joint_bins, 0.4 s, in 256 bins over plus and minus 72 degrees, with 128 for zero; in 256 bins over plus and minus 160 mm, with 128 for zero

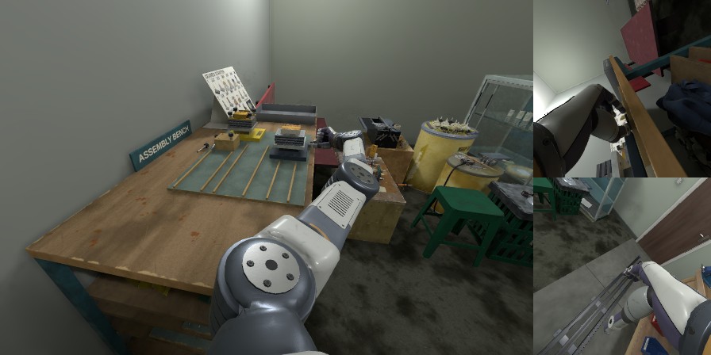R joints 96 15 -73 84 -121 94 -117, 624 1 110, 0 0 -100, 100 0 0, 96, tips 15 -12 123, 21 106 124, 4 106 125, -13 107 122, -28 104 102. L joints 77 44 77 22 -134 -42 -5, 362 949 18, -76 56 -33, -59 -81 0, 11, tips 15 -28 124, 16 -65 125, 6 -43 75, -10 -40 66, -21 -39 59. Torso joints 507. Base. Head 83 31. Camera 61 89 391, 10 85 -52, 99 -12 0

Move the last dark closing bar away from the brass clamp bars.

128 128 128 128 128 128 128 255 128 128 128 128 128 128 128 128 128 128 128 128 128 128 128 128 128 128 129 128 129 127 15 128 124 128 128 131 127 128 128 126 128 127 126 128 128 127 128 128 128 128 128 128
